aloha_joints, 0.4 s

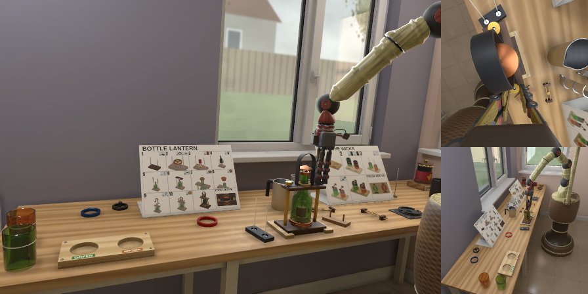R joints -41 7 33 98 0 42 -35, 417 341 202, 0 0 -100, 97 -24 0, 23. Torso joints 201. Base. Camera -541 1095 486, 93 -33 -16, -33 -94 6
[-0.723, 0.115, 0.583, 1.704, -0.004, 0.733, -0.604, 0.17, 0.201, 0.000, 0.000, 0.000]

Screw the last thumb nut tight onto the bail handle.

[-0.722, 0.112, 0.583, 1.706, 0.000, 0.729, -1.467, 0.29, 0.201, 0.000, 0.000, 0.000]
